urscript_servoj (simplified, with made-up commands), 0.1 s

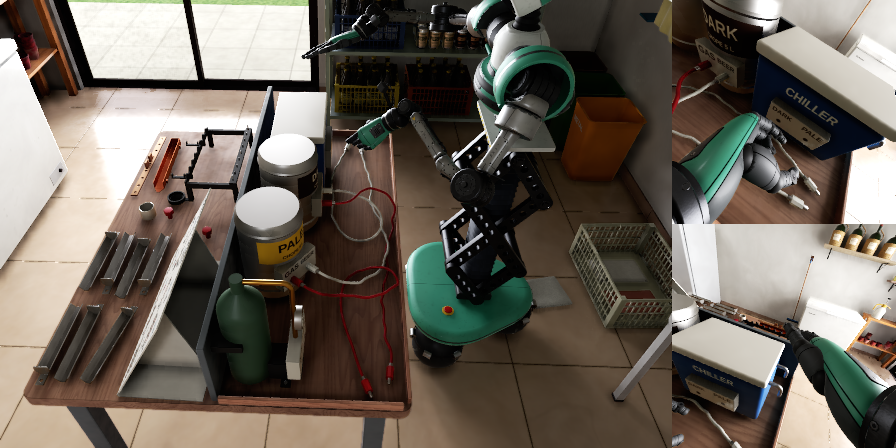R joints 55 59 -47 112 59 -53 51, 551 -159 287, 19 44 -88, 97 4 23, 28, tips 56 104 74, 26 141 100, 4 153 102, -18 145 98, -40 122 85. L joints 29 29 -55 118 1 -77 132, 474 -1 134, 42 -67 -61, -68 -68 27, 26, tips 15 -19 124, 15 -76 125, 7 -43 74, -10 -40 66, -21 -39 60. Torso joints 357. Base. Camera 477 1453 1080, 3 -73 -68, -100 -4 0
right: servoj([0.9548, 1.0309, -0.8168, 1.9543, 1.0231, -0.9233, 0.8980])
right: rq_move(180)
right: set_thumb([0.056, 0.104, 0.074])
right: set_index([0.026, 0.141, 0.100])
right: set_middle([0.004, 0.153, 0.102])
right: set_ring([-0.018, 0.145, 0.098])
right: set_little([-0.040, 0.122, 0.085])
left: servoj([0.4975, 0.5104, -0.9607, 2.0673, 0.0165, -1.3354, 2.3047])
left: rq_move(186)
left: set_thumb([0.015, -0.019, 0.124])
left: set_index([0.015, -0.076, 0.125])
left: set_middle([0.007, -0.043, 0.074])
left: set_ring([-0.010, -0.040, 0.066])
left: set_little([-0.021, -0.039, 0.060])
set_torso([0.357])
set_base([0.000, 0.000, 0.0000])

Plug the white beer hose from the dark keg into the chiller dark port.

right: servoj([0.9552, 1.0299, -0.8171, 1.9539, 1.0224, -0.9239, 0.8983])
right: set_thumb([0.055, 0.104, 0.075])
right: set_index([0.027, 0.144, 0.097])
right: set_middle([0.005, 0.153, 0.102])
right: set_ring([-0.018, 0.144, 0.098])
right: set_little([-0.040, 0.122, 0.086])
left: servoj([0.5067, 0.5292, -0.9818, 2.0449, 0.0179, -1.2463, 2.2519])
left: rq_move(200)
left: set_thumb([0.015, -0.022, 0.124])
left: set_index([0.015, -0.072, 0.125])
left: set_ring([-0.010, -0.040, 0.065])
set_base([0.000, 0.000, -0.0002])
